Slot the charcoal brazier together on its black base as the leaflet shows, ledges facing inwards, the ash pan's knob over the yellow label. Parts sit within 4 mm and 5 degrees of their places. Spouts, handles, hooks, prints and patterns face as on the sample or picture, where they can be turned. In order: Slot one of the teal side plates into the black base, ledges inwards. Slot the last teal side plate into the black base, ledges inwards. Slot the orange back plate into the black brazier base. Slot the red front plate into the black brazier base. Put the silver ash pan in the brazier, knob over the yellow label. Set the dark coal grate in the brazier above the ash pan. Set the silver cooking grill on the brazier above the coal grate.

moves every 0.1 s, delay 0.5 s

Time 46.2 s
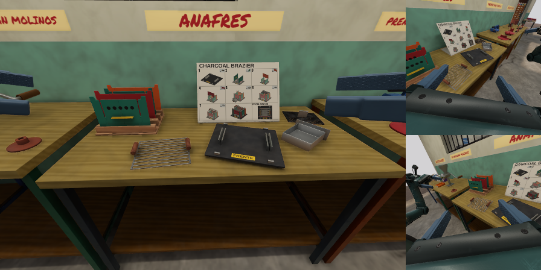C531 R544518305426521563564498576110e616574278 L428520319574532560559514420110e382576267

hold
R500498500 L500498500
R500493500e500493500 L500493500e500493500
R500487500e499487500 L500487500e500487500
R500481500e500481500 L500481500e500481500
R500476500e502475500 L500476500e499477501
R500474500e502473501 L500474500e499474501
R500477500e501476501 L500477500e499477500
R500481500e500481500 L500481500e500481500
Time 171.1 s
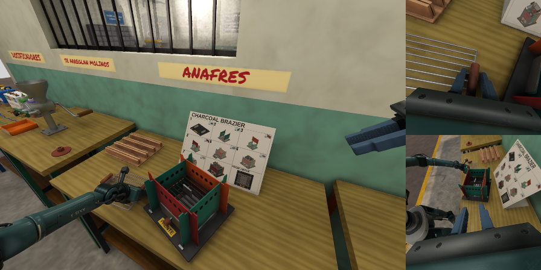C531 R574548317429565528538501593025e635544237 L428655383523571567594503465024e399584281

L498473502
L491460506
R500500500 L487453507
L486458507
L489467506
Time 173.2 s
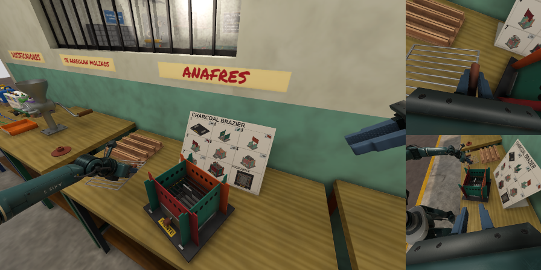C531 R574548317430565528538501593025e636544237 L423622385523571567594502466019e387568279

L542476479501506503500e503493506
L544479478501507504500e506494509
L544482478502507504500e508497510
L546485477502507503500e510497512
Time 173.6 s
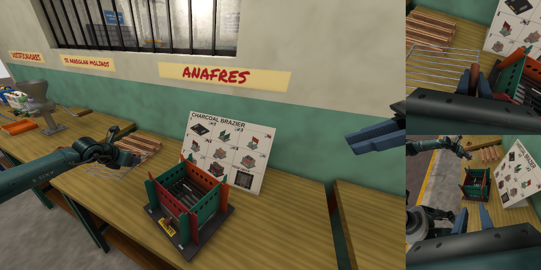C531 R574548317429565528538501593025e636544237 L435604380525571566592505460019e385562278

L545488478502507503500
L546491477502507504500
L547494477503507504500
L547497476503507503500
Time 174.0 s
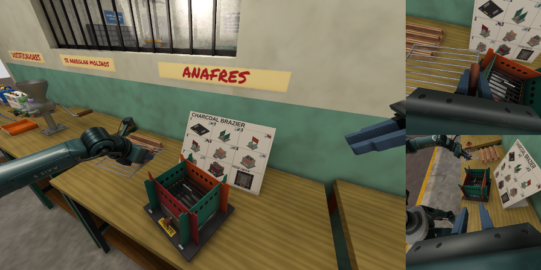C531 R574548317430565528538501593025e636544237 L453595371527571564587510452019e387559282

L547502476502507503500
L545506477502507503500e526504517
L543512478503506503500e526507515
L539517479503506503500e528510513
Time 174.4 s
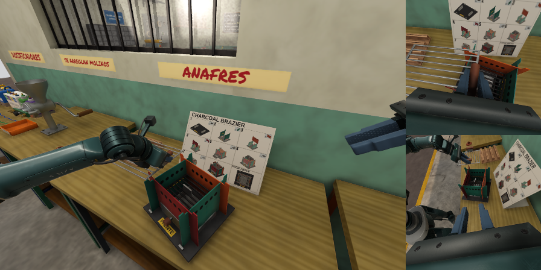C531 R574548317430565528538501593025e636544237 L474590361530571563582515444019e394559289

L528520485502504502500
L516520492501502501500
L506515497501501501500
L502508499
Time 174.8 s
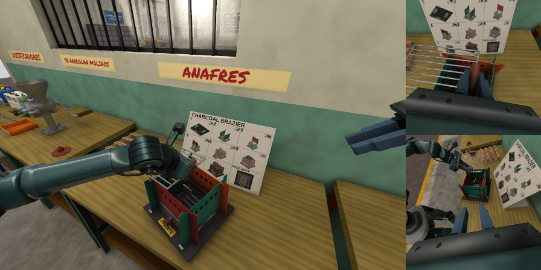C531 R574548317430565528538501593025e635544237 L494592351534571562575520437019e406562296

hold
hold
L499499500
hold
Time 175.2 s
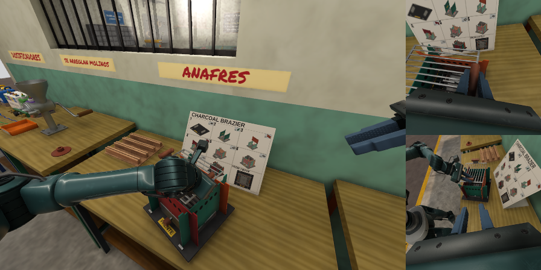C531 R574548317430565528538501593025e635544237 L505601346536570562571522433019e412567298

hold
hold
L500506500502500502500
L500512500
L500514499502500502500
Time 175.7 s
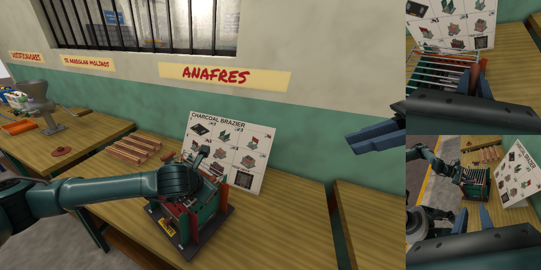C531 R574548317429565528538501593025e636544237 L505603346536570562571523433019e412568298

L500512500
L500510500
L500509500
L500507500
L500505500
